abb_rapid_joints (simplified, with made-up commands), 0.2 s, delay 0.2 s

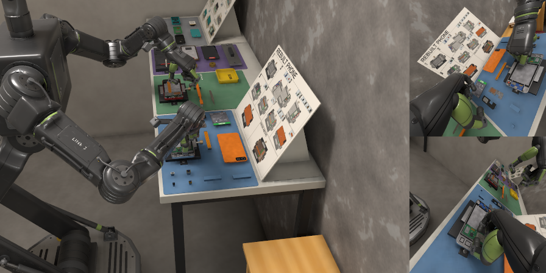R joints 51 30 -56 94 81 -73 -42, 450 -46 28, 0 1 -100, -1 100 1, 6, tips 18 32 107, 18 61 108, 7 45 63, -10 42 56, -22 42 51. L joints 43 40 -30 119 53 -91 18, 473 171 144, 0 0 -100, -87 49 0, 25, tips 16 -19 106, 17 -75 108, 7 -44 75, -10 -40 66, -21 -39 59. Torso joints 392. Base. Camera 372 -1207 868, 10 82 -56, 99 -13 -1
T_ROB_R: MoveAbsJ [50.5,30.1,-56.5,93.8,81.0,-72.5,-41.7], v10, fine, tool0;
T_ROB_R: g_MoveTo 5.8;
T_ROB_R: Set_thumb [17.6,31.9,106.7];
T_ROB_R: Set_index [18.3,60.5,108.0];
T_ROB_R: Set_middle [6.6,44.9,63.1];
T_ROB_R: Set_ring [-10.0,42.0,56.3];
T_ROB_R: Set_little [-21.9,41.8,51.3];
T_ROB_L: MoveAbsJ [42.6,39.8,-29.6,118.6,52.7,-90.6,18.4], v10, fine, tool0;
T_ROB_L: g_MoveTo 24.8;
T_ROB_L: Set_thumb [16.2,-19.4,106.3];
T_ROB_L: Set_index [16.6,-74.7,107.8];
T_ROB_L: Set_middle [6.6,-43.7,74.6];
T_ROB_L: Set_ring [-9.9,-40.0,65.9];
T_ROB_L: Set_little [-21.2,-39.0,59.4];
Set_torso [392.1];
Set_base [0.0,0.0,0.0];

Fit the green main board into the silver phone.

T_ROB_R: MoveAbsJ [50.0,29.9,-56.7,93.1,80.7,-72.0,-42.4], v20, fine, tool0;
T_ROB_R: g_MoveTo 0.0;
T_ROB_R: Set_thumb [18.4,36.2,104.3];
T_ROB_R: Set_index [19.0,55.9,105.6];
T_ROB_R: Set_middle [6.6,44.9,63.0];
T_ROB_R: Set_ring [-10.5,41.5,56.8];
T_ROB_R: Set_little [-21.6,41.8,51.3];
T_ROB_L: g_MoveTo 25.4;
T_ROB_L: Set_thumb [16.2,-19.5,107.1];
T_ROB_L: Set_index [16.3,-74.9,107.6];
T_ROB_L: Set_middle [6.6,-43.7,74.7];
T_ROB_L: Set_ring [-10.0,-40.4,65.7];
T_ROB_L: Set_little [-20.9,-38.9,59.5];
Set_base [-0.2,0.2,0.0];
